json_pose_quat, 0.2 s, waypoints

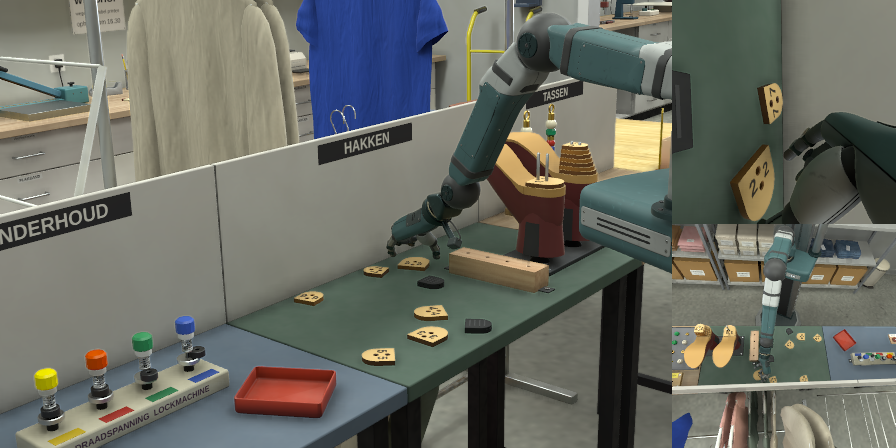R 747 148 829, 49 -37 -79, 61 80 0, 53, tips 15 0 125, 15 93 125, 6 43 74. Base. Camera -924 1005 1440, 89 -36 -28, -39 -92 -4
{"arm": {"position": [0.747, 0.148, 0.829], "rotation": [0.309, 0.302, 0.896, -0.103], "gripper": 0.053, "thumb": [0.015, 0.000, 0.125], "index": [0.015, 0.093, 0.125], "middle": [0.006, 0.043, 0.074]}, "base": [0.000, 0.000, 0.000]}

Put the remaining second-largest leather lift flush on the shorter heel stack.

{"arm": {"position": [0.747, 0.147, 0.818], "rotation": [0.309, 0.303, 0.895, -0.103], "gripper": 0.045, "thumb": [0.015, 0.006, 0.125], "index": [0.015, 0.085, 0.125], "middle": [0.006, 0.044, 0.074]}, "base": [0.000, 0.000, 0.001]}
